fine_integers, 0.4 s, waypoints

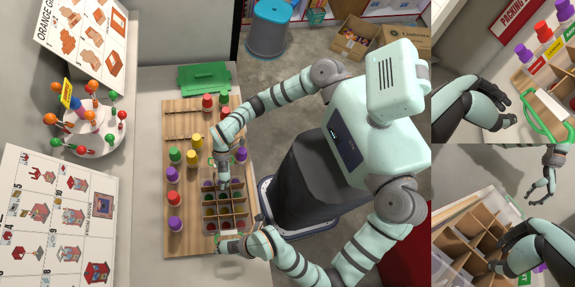R 494 -18 124, 6 7 -100, 19 98 8, 23, tips 13 21 105, 18 56 106, 3 57 105. L 545 211 164, -1 0 -100, -99 15 0, 14, tips 12 -26 105, 18 -52 105, 3 -53 105. Base. Camera 617 286 1109, -12 -42 -90, -97 25 1
49442,-1814,12407,3058,30742,1214,2271,1258,2124,10468,1785,5641,10616,299,5670,10546,54513,21105,16365,20448,-23766,-17,1393,1246,-2614,10460,1800,-5229,10508,327,-5305,10525,0,0,0

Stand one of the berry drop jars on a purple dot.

54686,-4459,16403,4489,28741,-28,4724,1259,993,10461,1781,6954,10553,300,6914,10542,54497,21100,16357,20449,-23767,-22,1413,1255,-2648,10467,1802,-5221,10509,329,-5324,10522,-2,0,0
